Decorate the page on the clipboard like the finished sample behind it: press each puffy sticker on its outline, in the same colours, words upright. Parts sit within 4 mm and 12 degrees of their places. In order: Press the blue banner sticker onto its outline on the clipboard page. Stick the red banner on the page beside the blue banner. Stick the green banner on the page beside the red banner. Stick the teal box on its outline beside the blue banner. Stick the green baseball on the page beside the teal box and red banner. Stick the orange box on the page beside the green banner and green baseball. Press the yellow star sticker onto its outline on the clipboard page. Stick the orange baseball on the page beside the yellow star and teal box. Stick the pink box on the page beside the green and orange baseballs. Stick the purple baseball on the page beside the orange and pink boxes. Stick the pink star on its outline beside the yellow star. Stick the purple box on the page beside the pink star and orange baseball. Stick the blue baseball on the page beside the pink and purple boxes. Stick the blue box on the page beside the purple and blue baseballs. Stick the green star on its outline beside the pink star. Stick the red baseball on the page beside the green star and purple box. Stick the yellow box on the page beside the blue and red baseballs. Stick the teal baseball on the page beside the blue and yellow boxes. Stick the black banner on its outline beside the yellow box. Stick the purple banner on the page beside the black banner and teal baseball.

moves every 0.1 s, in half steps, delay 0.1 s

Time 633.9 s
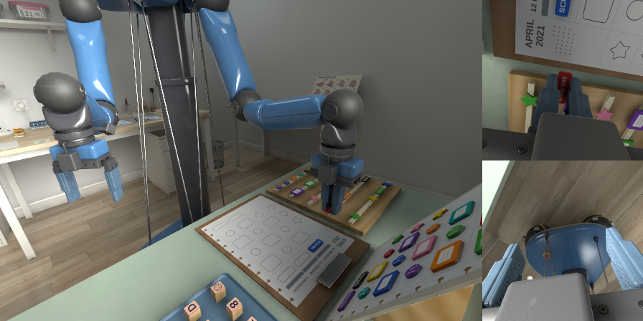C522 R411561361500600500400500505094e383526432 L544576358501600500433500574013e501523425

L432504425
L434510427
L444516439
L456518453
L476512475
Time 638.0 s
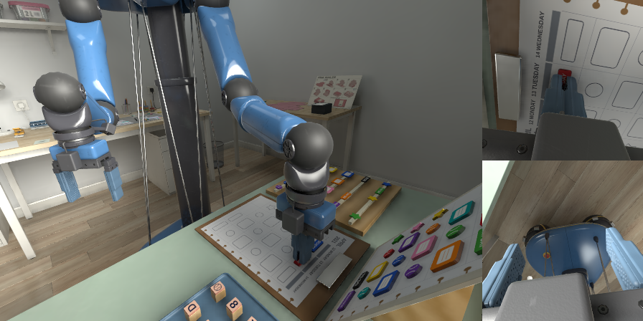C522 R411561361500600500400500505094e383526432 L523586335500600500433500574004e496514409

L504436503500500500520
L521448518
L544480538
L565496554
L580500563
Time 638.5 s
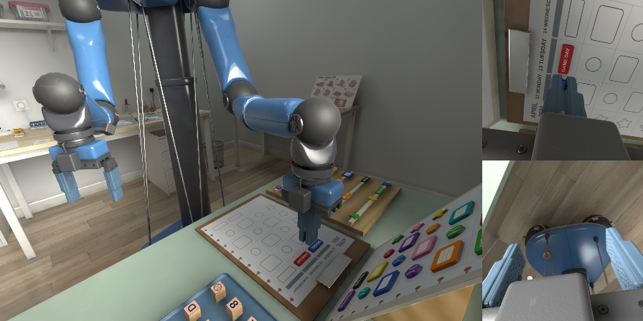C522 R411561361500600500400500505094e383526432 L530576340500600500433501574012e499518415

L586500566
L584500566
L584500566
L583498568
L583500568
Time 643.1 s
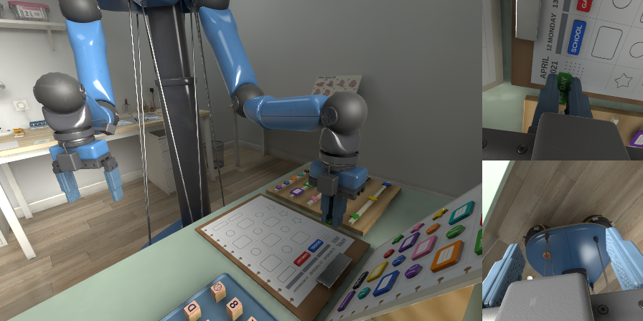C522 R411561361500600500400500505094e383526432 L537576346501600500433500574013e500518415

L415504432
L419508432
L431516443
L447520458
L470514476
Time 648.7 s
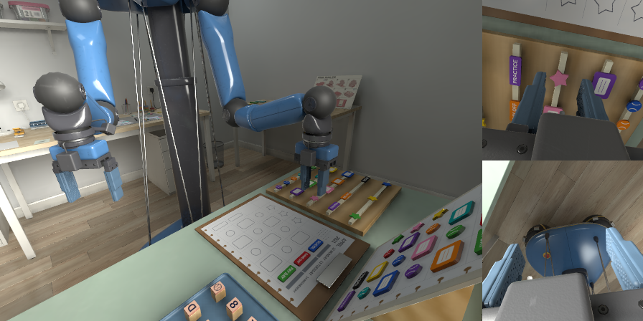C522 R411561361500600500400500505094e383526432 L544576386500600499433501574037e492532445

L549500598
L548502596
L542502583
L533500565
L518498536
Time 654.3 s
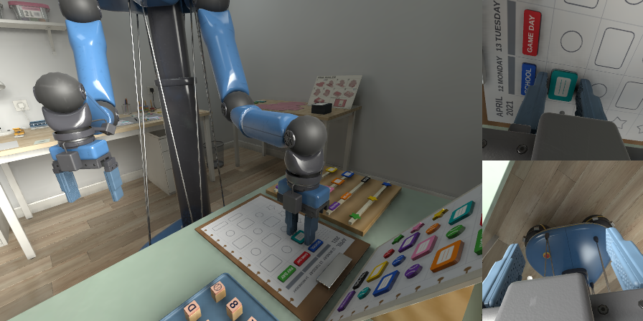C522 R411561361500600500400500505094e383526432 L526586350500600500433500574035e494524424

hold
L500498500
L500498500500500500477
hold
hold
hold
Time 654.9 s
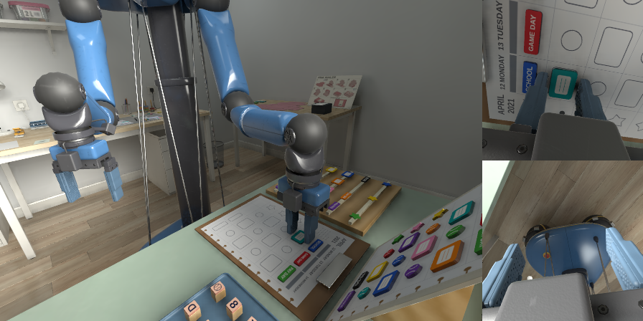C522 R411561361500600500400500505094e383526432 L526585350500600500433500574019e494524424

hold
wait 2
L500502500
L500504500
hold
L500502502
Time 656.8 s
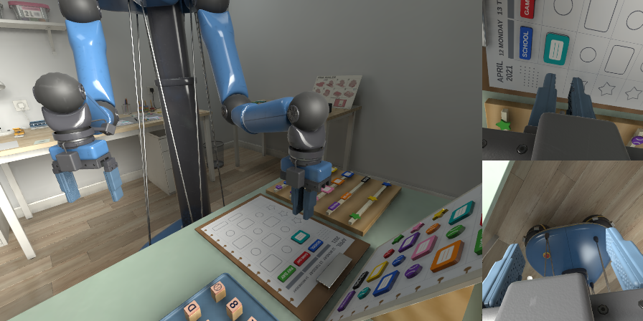C522 R411561361500600500400500505094e383526432 L530576362500600500433500574029e493529434

L534500592
L534500592
L534500592
L534500592
L534500592
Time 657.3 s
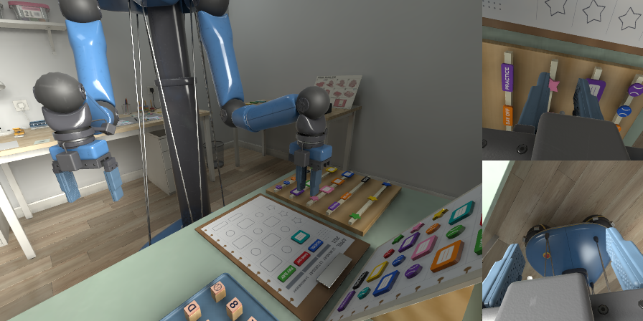C522 R411561361500600500400500505094e383526432 L539576385500600499433500574030e490532447

L535500590
L535500590
L532500591
L534500592
L534500592
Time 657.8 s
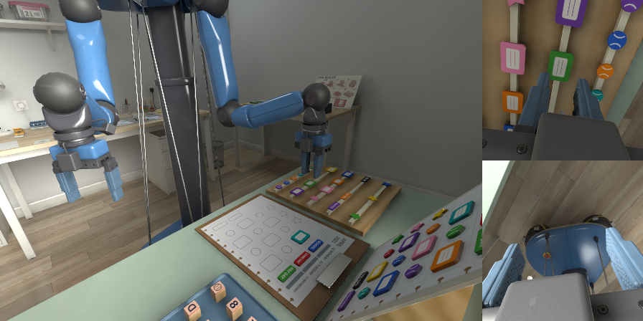C522 R411561361500600500400500505094e383526432 L549576411500600499433500574030e485534457

L533500589
L529500576
L524500559
L514500533
L504500511
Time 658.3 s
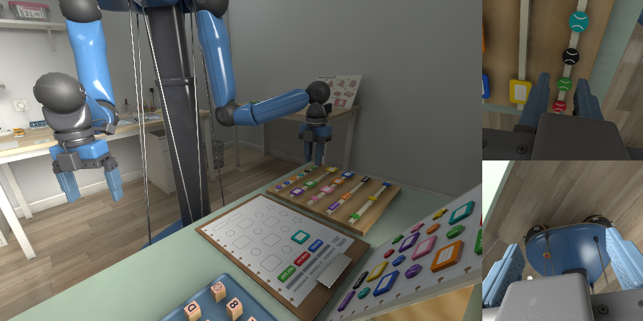C522 R411561361500600500400500505094e383526432 L557576433500600499433500574030e484534460

hold
hold
L500516500
L500532500
L500532500
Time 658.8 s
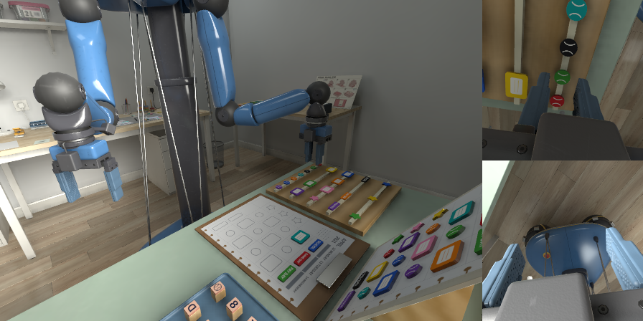C522 R411561361500600500400500505094e383526432 L557578434500600500433500574030e483534461

L500522500
L500512500
hold
hold
L500500500500500500470
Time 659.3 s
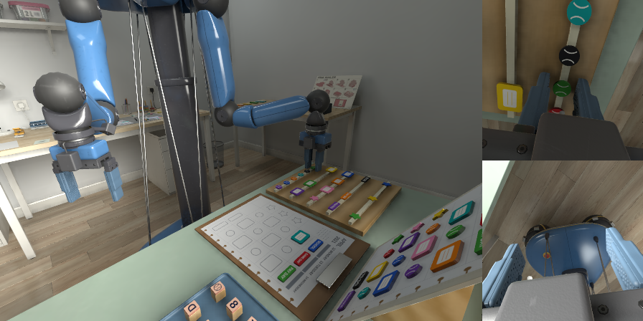C522 R411561361500600500400500505094e383526432 L557583434500600500433500574030e483534461

hold
hold
hold
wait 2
L500496500
L500486500
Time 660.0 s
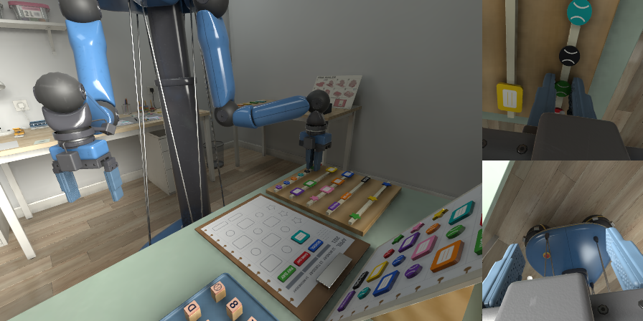C522 R411561361500600500400500505094e383526432 L557583434500600500433500574018e483534461

L498476498
L491472480
L481474458
L471482434
L464490418
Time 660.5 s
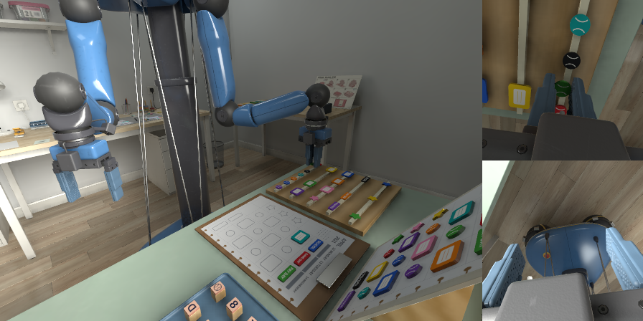C522 R411561361500600500400500505094e383526432 L555577429500600500433500574018e483534460

L459496409
L460500407
L459500409
L459500409
L460500407
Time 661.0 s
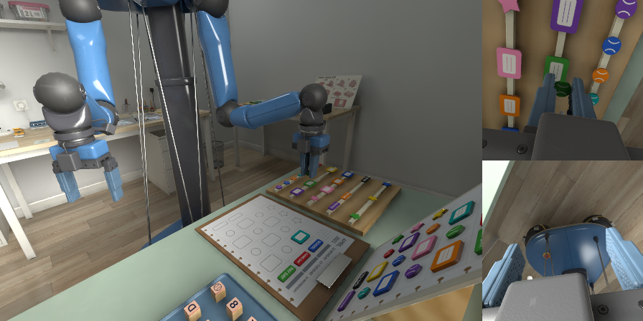C522 R411561361500600500400500505094e383526432 L545576405500600500433500574018e485534456

L460498407
L461498410
L461500410
L459500409
L459498409
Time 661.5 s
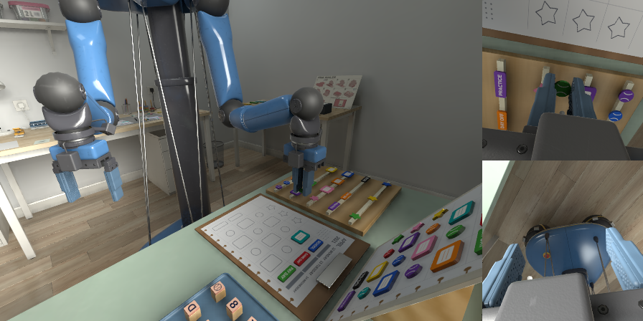C522 R411561361500600500400500505094e383526432 L534576380500600500433500574018e489532445

L461498410
L461500410
L459506409
L461510412
L468516427
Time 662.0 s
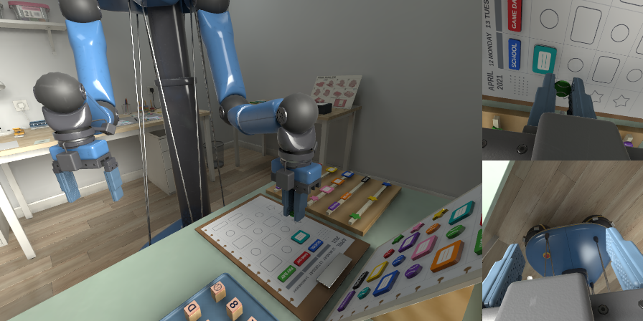C522 R411561361500600500400500505094e383526432 L522577354500600501433500574018e492526428

L476518443
L487512469
L496502491
L500500502
hold
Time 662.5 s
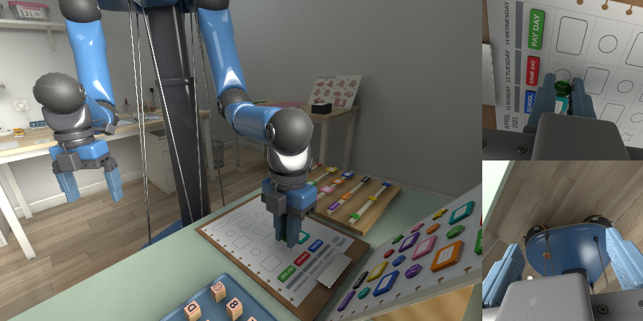C522 R411562361500600500400500505094e383526432 L517580342500600500433500574018e492521418

hold
hold
L500518500
L502534500
L502528500
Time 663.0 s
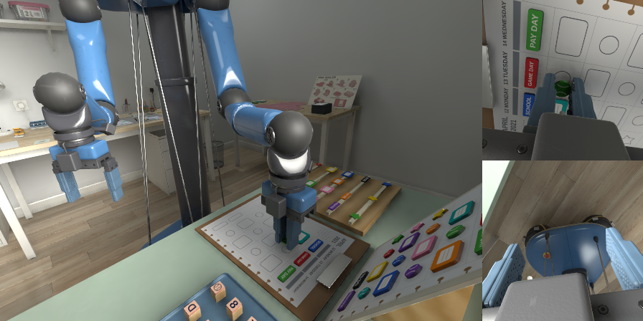C522 R411561361500600500400500505094e383526432 L517584342500600500433500574018e492521418

L500514500500498500510
L500504500500500500508
hold
hold
hold
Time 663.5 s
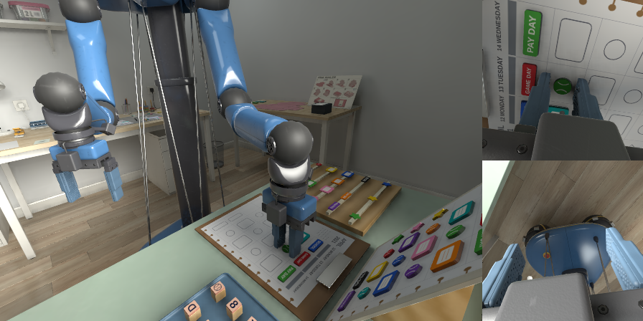C522 R411561361500600500400500505094e383526432 L517586342500600500433500574027e492521417

L500496502
L500492502
L500492500
L498496500
hold
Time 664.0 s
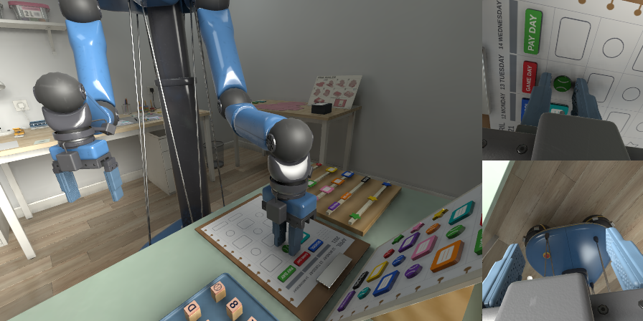C522 R411561361500600500400500505094e383526432 L517585342500600500433500574026e492521418

hold
L500498500500500500481
hold
hold
hold
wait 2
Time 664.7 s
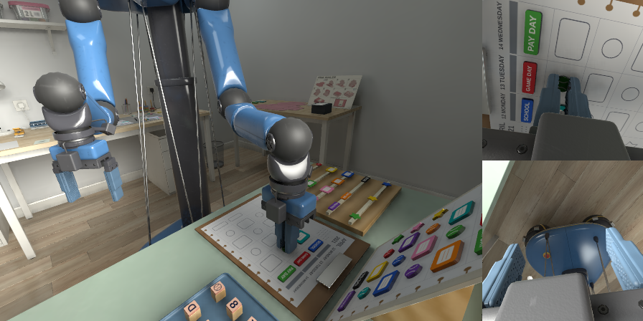C522 R411561361500600500400500505094e383526432 L517585342500600500433500574005e492521418

hold
L500502500
L500504502
L500504502
hold
L500502500
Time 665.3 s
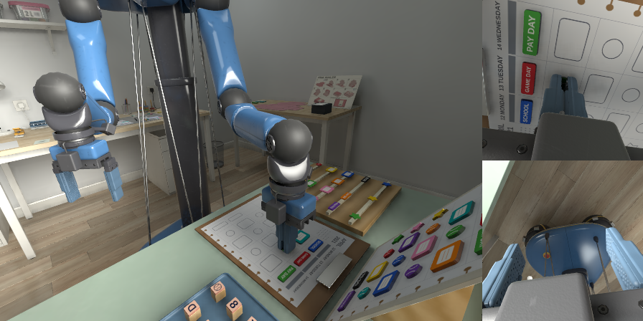C522 R411561361500600500400500505094e383526432 L517586342500600500433500574005e492521418

hold
L500504500
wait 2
L500468500
L504436503500498500533
L517448519
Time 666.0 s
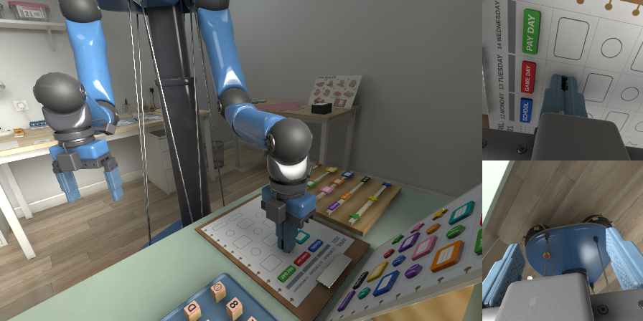C522 R411562361500600500400500505094e383526432 L517583342500600500433500574005e492521418

L533480543
L549496564
L559498576
L563500580
L565500579
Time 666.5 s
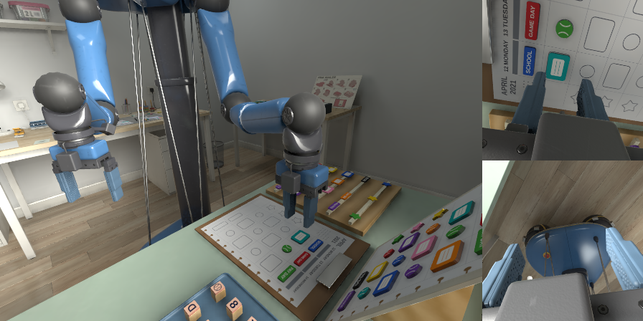C522 R411561361500600500400500505094e383526432 L529576357500600500432500573038e494527430

L565500579
L563500580
L563500580
L565500579
L563500578
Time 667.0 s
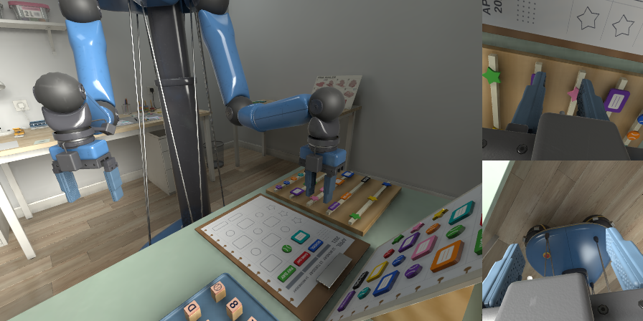C522 R411561361500600500400500505094e383526432 L545576377500600500432500573038e496529439

L563500578
L563500580
L563500578
L555500569
L543500553
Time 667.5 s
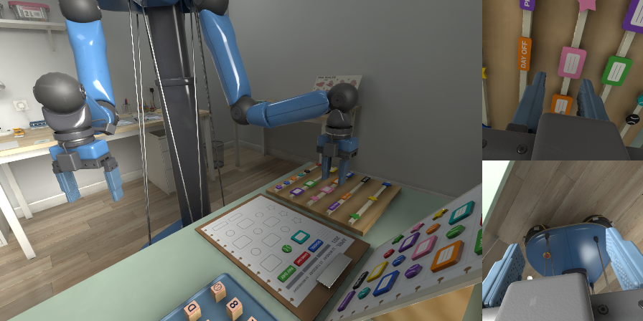C522 R411561361500600500400500505094e383526432 L562576399500600500432500573038e499530446

L523500529
L506498509
hold
hold
L498516500
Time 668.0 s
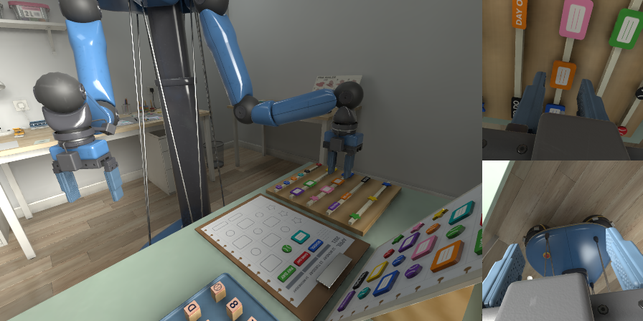C522 R411561361500600500400500505094e383526432 L568576406500600500432500573038e501530448

L500532500
L500532500
L500524500
L500512500
hold
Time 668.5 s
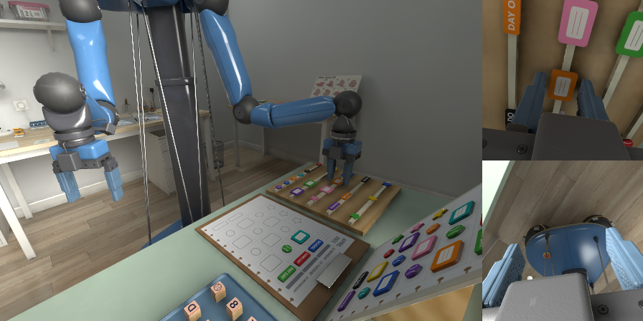C522 R411561361500600500400500505094e383526432 L568583406500600500432500573038e501530448

hold
L500500500500502500462
hold
hold
hold
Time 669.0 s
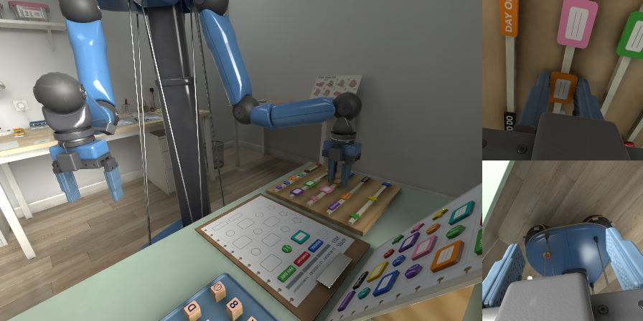C522 R411561361500600500400500505094e383526432 L568583406500600500433500574027e501530448

hold
hold
L500492500
L500482500
L492474490
L476470473
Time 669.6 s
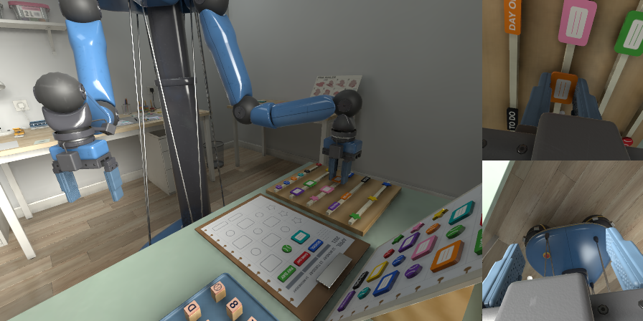C522 R411561361500600500400500505094e383526432 L568581406500600500433500574027e501530448

L460476452
L443488433
L435494423
L433498421
L433500419
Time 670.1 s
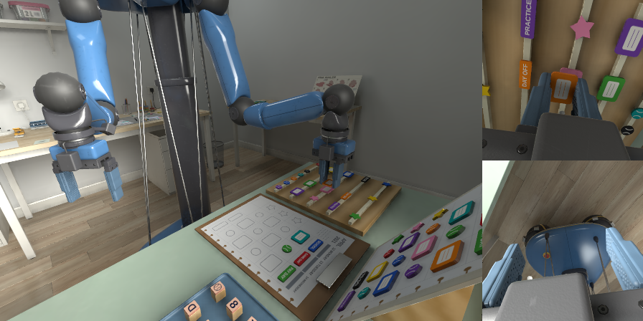C522 R411561361500600500400500505094e383526432 L554576389500600500433500574027e498530444

L431500419
L431498420
L433498421
L433500421
L433500419
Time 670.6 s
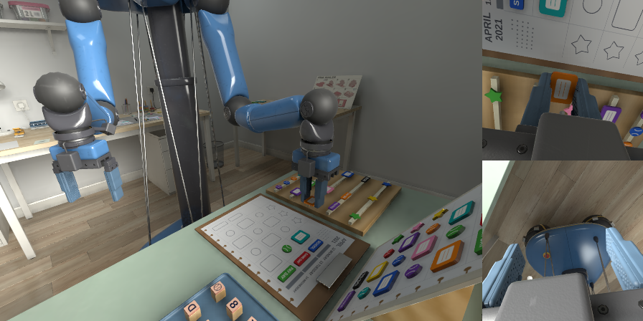C522 R411561361500600500400500505094e383526432 L536576367500600501433500574027e494529435

L433498419
L433498421
L433502421
L435506421
L440512428
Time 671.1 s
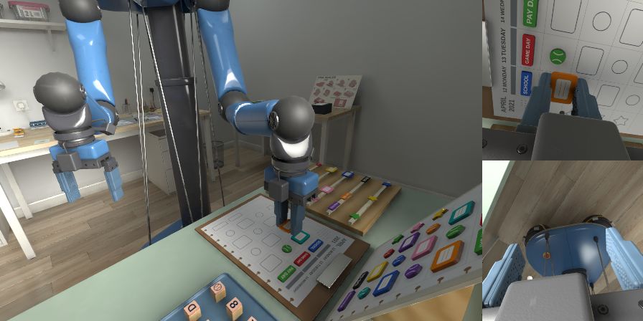C522 R411561361500600500400500505094e383526432 L515577342500600501433500574027e491522418

L450520440
L466518461
L487506483
L498500498
hold
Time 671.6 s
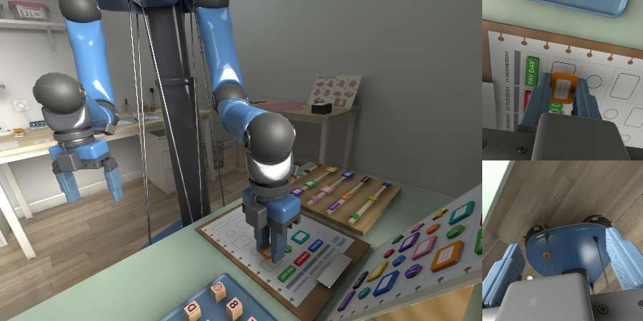C522 R411562361500600500400500505094e383526432 L507580333500600500433500574027e489517411

hold
hold
L500518500
L502534500
L502528500
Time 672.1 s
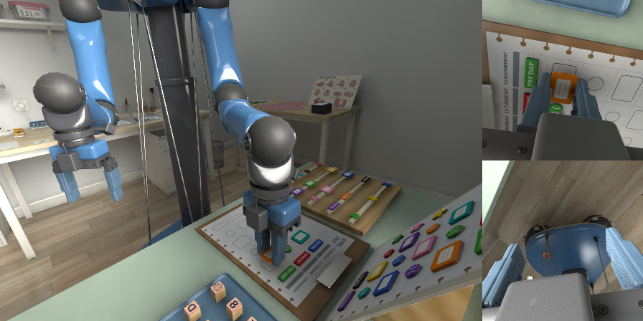C522 R411561361500600500400500505094e383526432 L507583333500600500433500574027e489517411

L500514500500500500510
L500506502500500500508
L500500502
hold
hold
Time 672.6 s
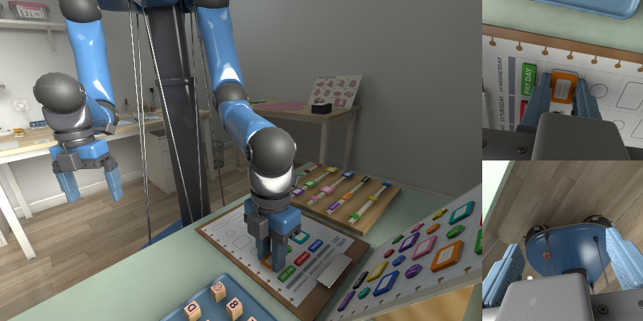C522 R411561361500600500400500505094e383526432 L508586333500600500433500574033e489517410

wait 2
L500496500
L500492500
L500492500
L498496502
hold
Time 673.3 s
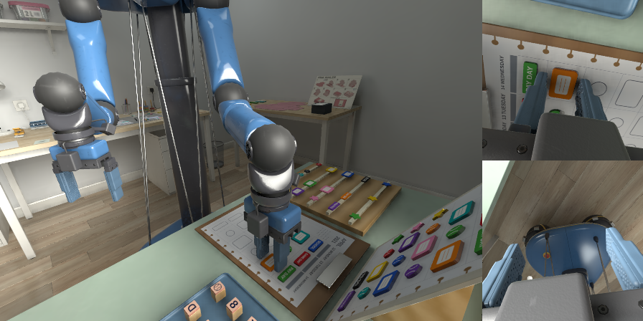C522 R411561361500600500400500505094e383526432 L508585333500600500433500574035e489517411

hold
L500500500500500500477
hold
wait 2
L500498500
hold
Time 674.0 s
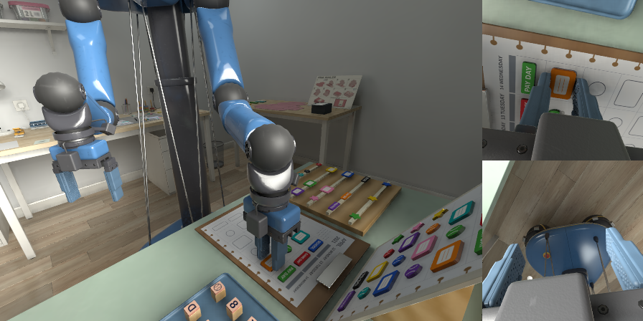C522 R411561361500600500400500505094e383526432 L507585334500600500433500574014e489517411

hold
L500502500
L500504500
hold
L500502500
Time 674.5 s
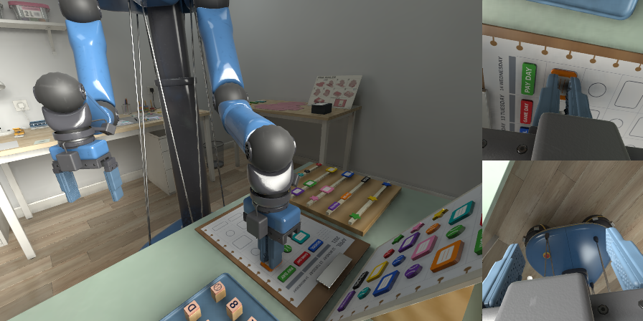C522 R411561361500600500400500505094e383526432 L507586333500600500433500574012e489517410

L500502500
L500502502
L500504502
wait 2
L500468502
L504436503500500500522
L524448514
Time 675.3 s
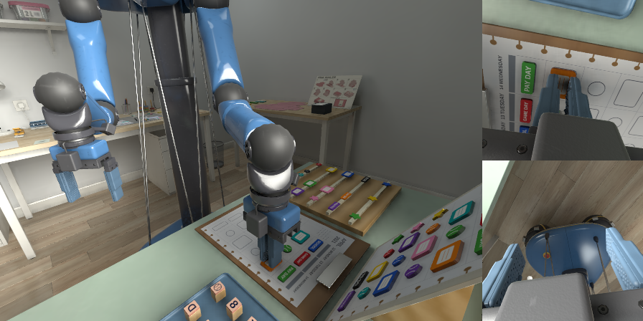C522 R411562361500600500400500505094e383526432 L507583334500600500433500574012e489517411

L547478531
L571494545
L586500552
L591500557
L591500559
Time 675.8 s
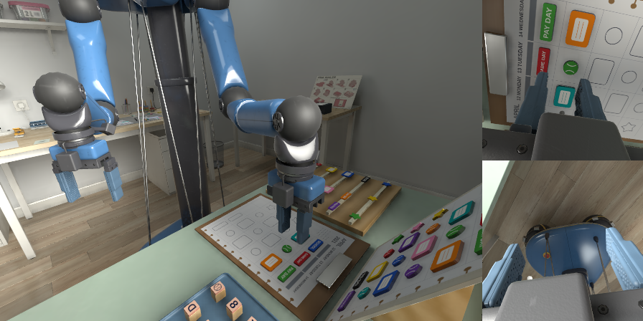C522 R411561361500600500400500505094e383526432 L522576342500600500433500574034e494520417

L591500557
L591500557
L591498557
L591500557
L591500557
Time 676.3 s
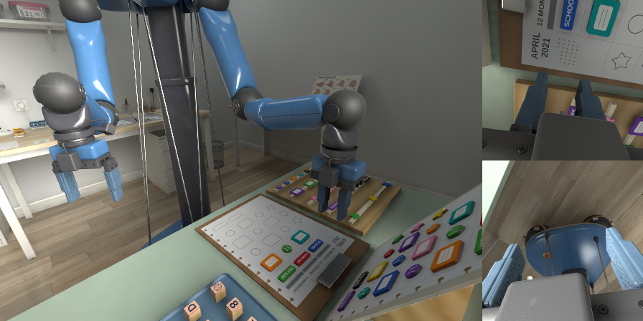C522 R411561361500600500400500505094e383526432 L548576358500600500433500574034e503522425

L591498557
L591498557
L590498555
L577500548
L560500537
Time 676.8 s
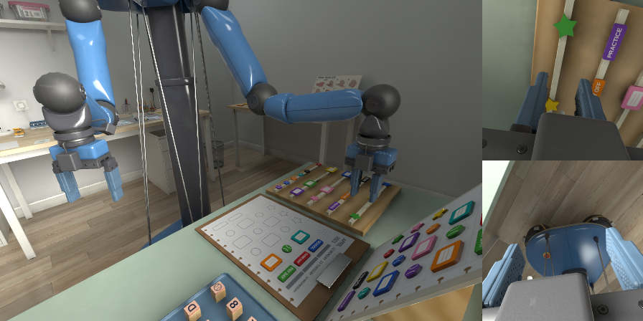C522 R411561361500600500400500505094e383526432 L575576376499600500433500574034e517518429

L533500522
L509498506
hold
hold
L498516500
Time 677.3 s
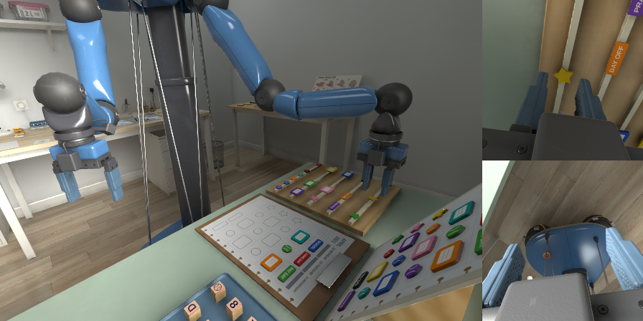C522 R411561361500600500400500505094e383526432 L581576379500600500433500574034e519517429

L498532500
L500530500
L500522500
L500512500
hold
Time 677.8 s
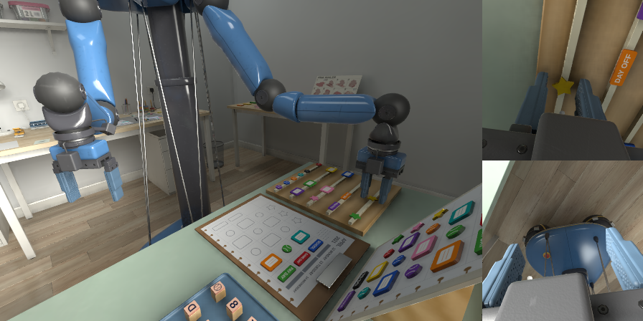C522 R411561361500600500400500505094e383526432 L581583379500600500433500574034e519517429

hold
L500498502500498500466
hold
L500500500
hold
